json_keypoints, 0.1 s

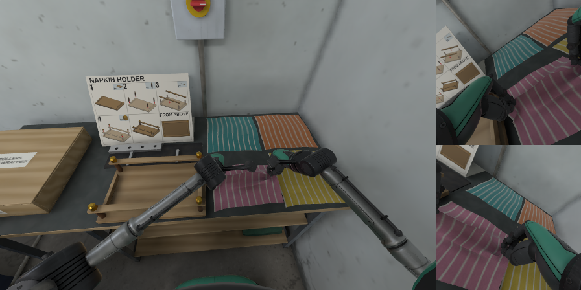R 453 -230 63, 1 13 -99, 100 0 1, 0, tips 18 40 123, 25 50 126, 5 47 124, -10 43 56, -22 42 51. L 447 -41 64, 3 -11 -99, -100 0 -3, 0, tips 15 -40 123, 24 -46 124, 6 -51 125, -10 -43 56, -22 -42 50. Base. Head -4 44. Camera 101 -6 593, 69 -5 -73, -7 -100 0
{"right": {"points": [452.3, -245.4, 181.9, 443.3, -229.9, 62.8, 463.3, -229.8, 63.0], "thumb": [17.9, 40.2, 123.4], "index": [24.9, 50.4, 125.6], "middle": [4.9, 46.7, 123.6], "ring": [-10.1, 43.2, 55.8], "little": [-21.7, 41.6, 51.2]}, "left": {"points": [443.9, -28.0, 183.0, 437.2, -40.8, 63.4, 457.2, -40.9, 64.0], "thumb": [14.8, -40.4, 123.2], "index": [23.8, -45.7, 124.2], "middle": [5.7, -51.4, 124.7], "ring": [-10.1, -43.2, 55.8], "little": [-22.1, -41.8, 50.3]}, "base": [0.0, 0.0, 0.000], "head": [-0.070, 0.768]}

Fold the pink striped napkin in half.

{"right": {"points": [447.8, -245.1, 197.5, 442.8, -229.8, 78.2, 463.3, -229.9, 79.0], "thumb": [18.5, 64.9, 111.5], "index": [19.2, 35.7, 118.6], "middle": [5.0, 37.3, 118.1], "ring": [-10.2, 43.0, 55.8], "little": [-21.2, 41.5, 51.6]}, "left": {"points": [440.5, -27.8, 198.5, 437.9, -40.9, 78.8, 457.9, -41.0, 80.0], "thumb": [16.8, -49.1, 120.3], "index": [21.6, -40.4, 122.6], "middle": [5.8, -46.5, 122.7], "ring": [-10.2, -43.4, 55.7], "little": [-21.8, -41.8, 50.2]}, "base": [0.0, -0.2, 0.000]}
